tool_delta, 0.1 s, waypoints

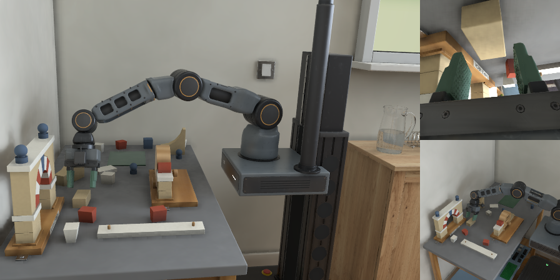R -365 449 1130, 3 92 -38, 100 0 9, 54. Base. Camera 510, 1 25 97, 100 -5 0

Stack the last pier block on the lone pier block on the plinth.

R509500533500501500500 B500500500
